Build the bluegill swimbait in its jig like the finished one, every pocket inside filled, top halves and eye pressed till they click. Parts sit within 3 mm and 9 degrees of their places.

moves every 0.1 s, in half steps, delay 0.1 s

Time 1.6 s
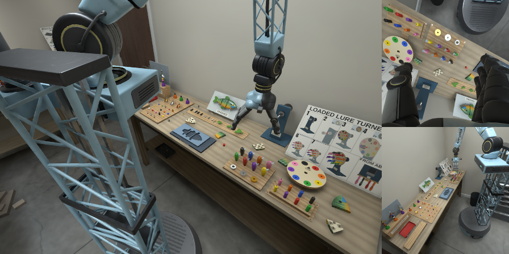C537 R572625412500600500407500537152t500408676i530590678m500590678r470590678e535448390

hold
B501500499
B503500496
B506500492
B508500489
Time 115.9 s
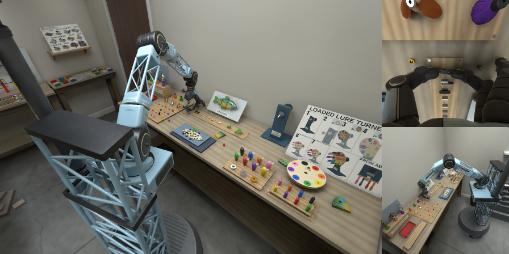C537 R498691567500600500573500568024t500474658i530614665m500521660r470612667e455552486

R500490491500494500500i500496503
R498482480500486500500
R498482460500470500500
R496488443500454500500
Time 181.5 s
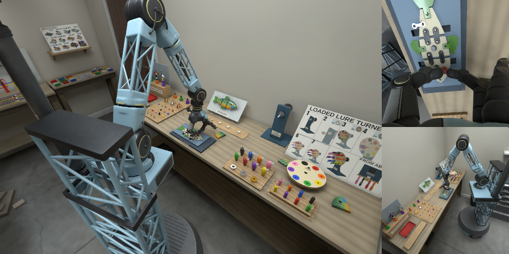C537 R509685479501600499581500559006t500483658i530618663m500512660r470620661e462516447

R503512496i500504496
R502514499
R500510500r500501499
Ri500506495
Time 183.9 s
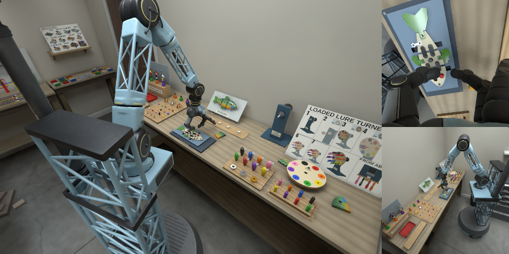C537 R504679493500600499590500544021t500477658i530623658m500521661r470624657e453516450

R458468619500550500500
R457470620500554500500
R457472620500556500500
R460474618502560499500
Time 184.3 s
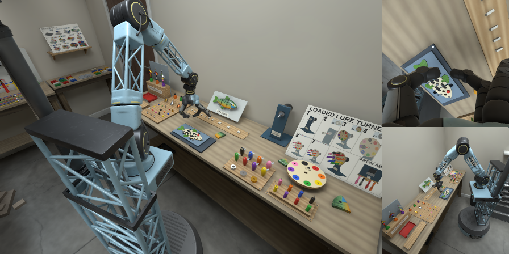C537 R495672517500600498600501509021t500477658i530623658m500521661r470624657e440521459

R460476618502562499500
R459478616502562499500e439550552
R457478617502564499500
R458480619502564499500
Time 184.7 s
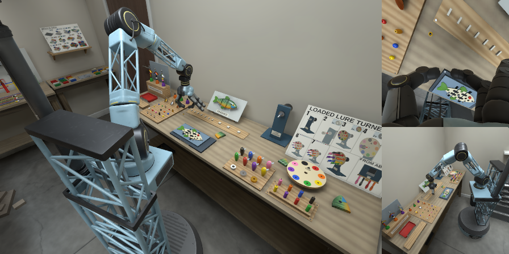C537 R487667541500600499594500465021t500477658i530623658m500521661r470624657e428531470

R460480618502564499500
R462480617502564499500
R460480618502562499500
R458482619503562501500
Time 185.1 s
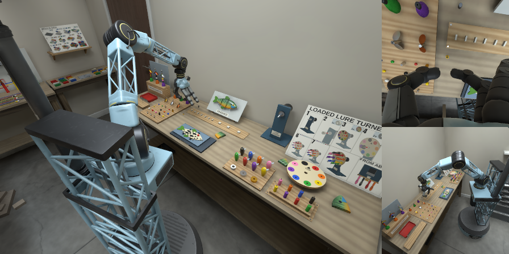C537 R478663565500600499569499428021t500477658i530623658m500521661r470624657e420544480

R459484621503558501500
R459484621503556501500
R460484618502552499500
R463486612502546499500
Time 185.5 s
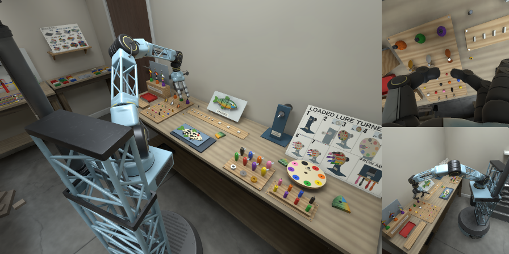C537 R470659589500600499536499407021t500477658i530623658m500521661r470624657e419561491

R468486604503540501500
R472488593503532501500
R480490575503524501500
R487496543
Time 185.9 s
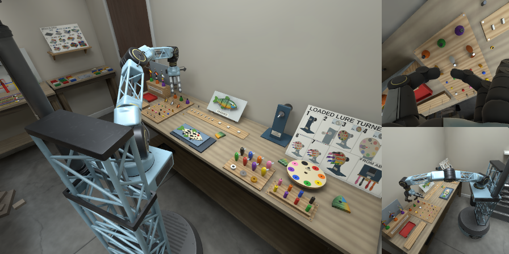C537 R463657608501600499513499401021t500477658i530623658m500521661r470624657e427578500

R499498514504504503500
hold
hold
hold
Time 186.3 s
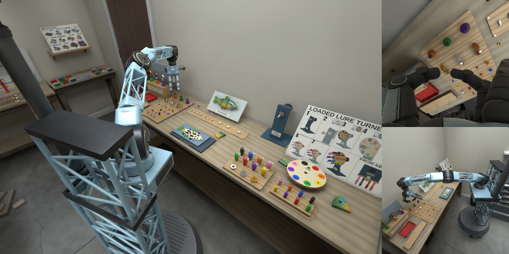C537 R462657610500600500511500401021t500477658i530623658m500521661r470624657e428579500

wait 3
R502500499
hold
R502498499
hold
Ri500501499m500499499
R514494492t500501500m500497499
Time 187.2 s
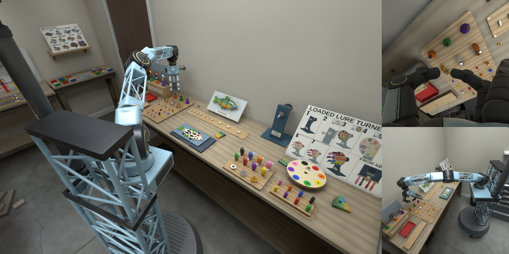C537 R463657610500600500511500401021t500477658i530623658m500521661r470624657e428579500

R530488484t500500501m500499500
R557498466t500501500m500497499e498478492
R581522453i500503497m500500501e502478492
R598546441m500501500
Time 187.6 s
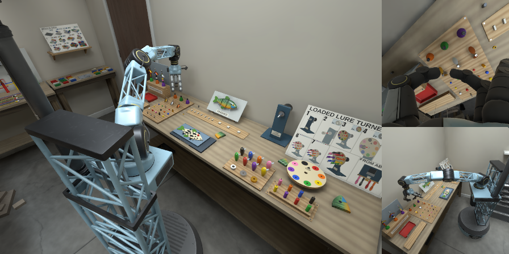C537 R471656605500600500511500401018t500477658i530622659m500519660r470624657e428575499

R606554439m500501500
R605558437
R603562438
R602566441
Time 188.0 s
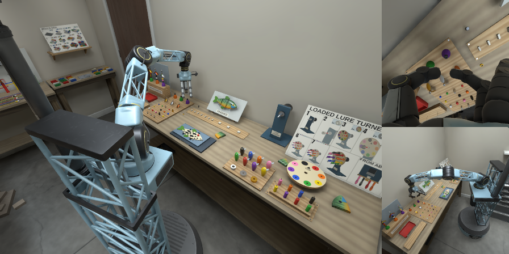C537 R491668593499600501511501401018t500478658i530622659m500520660r470624657e434572498

R599568443e536516507
R585568451e533522509
R567564461
R541542475
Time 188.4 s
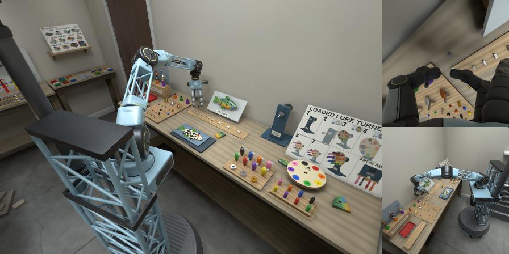C537 R510681583499600500511500401018t500478658i530622659m500520660r470624657e442575499

hold
hold
hold
hold
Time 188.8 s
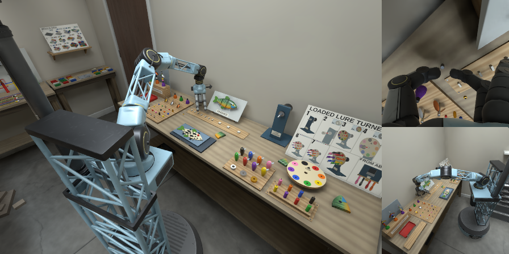C537 R513685581500600500511500401018t500478658i530622659m500520660r470624657e443576499

R497510504
R492520507
R491526509
R493524508
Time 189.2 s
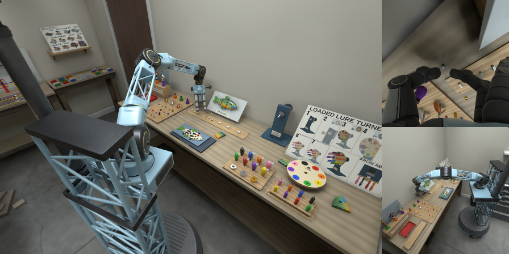C537 R513688582500600500511500401018t500478658i530622659m500520660r470624657e443578500

R497520504
R500518500
R499512498
hold
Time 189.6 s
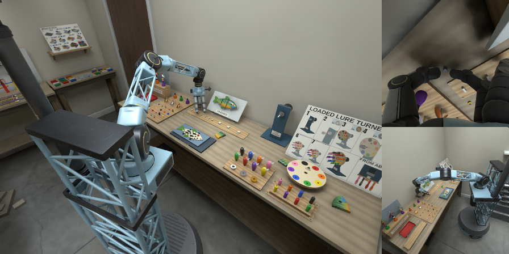C537 R512692582500600500511500401018t500478658i530622659m500520660r470624657e443580501

hold
R500498500
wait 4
R498500501
hold
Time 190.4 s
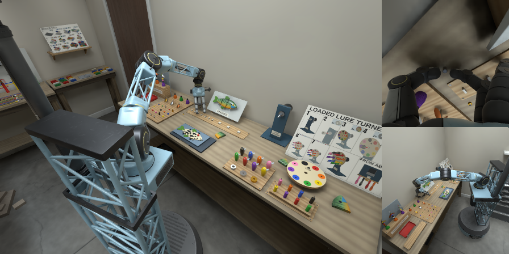C537 R512692582500600500511500401018t500478658i530622659m500520660r470624657e443580501

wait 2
Rt500502500i500502498m500499500
Rt500505500m500495500
hold
Rt500504500i500503497m500495500
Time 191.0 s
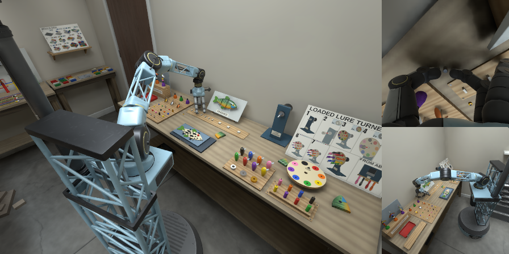C537 R512692582500600500511500401013t500480658i530621660m500517660r470624657e443580501

Rt500504500m500495500
Rm500495500
Rt500504500m500495500
Rt500504500m500495500
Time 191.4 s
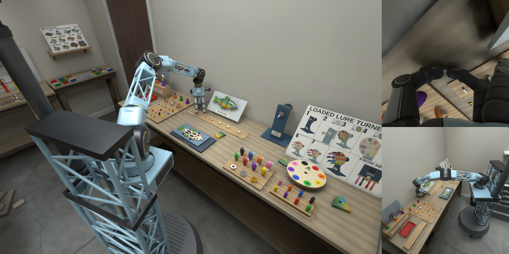C537 R512692582500600500511500401004t500484658i530621661m500511660r470624657e443580501

Rt500500499i500503497m500498499r500499501
Ri500501499m500498498r500496504
Ri500501499r500494505
Rt500501499i500501499r500496503
